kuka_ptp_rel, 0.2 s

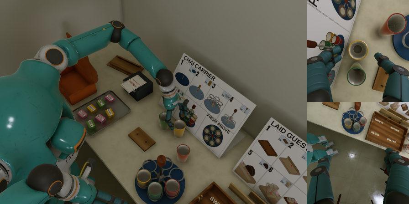R joints 1 121 34 141 -63 57 -96, 306 -206 1109, 33 26 -91, 90 -38 22, 126, tips 0 -75 146, 12 74 147, -12 74 147. L joints 61 72 -65 101 -105 56 -72, 513 287 848, 31 -17 -93, -47 -88 0, 81, tips 0 50 145, 12 -49 147, -12 -49 147. Torso joints 482. Base. Camera 476 -507 1894, -6 64 -76, 99 11 1

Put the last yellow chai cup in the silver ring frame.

L: PTP_REL {A1 -0.95, A2 -2.36, A3 -0.73, A4 -2.42, A5 -1.62, A6 -1.30, A7 -0.19}
L: GRIP(59.3)
L: SET_thumb({thumb_x 0.0, thumb_y -13.5, thumb_z 0.2})
L: SET_index({index_x 0.0, index_y 11.3, index_z 0.0})
L: SET_middle({middle_x 0.0, middle_y 12.3, middle_z 0.0})
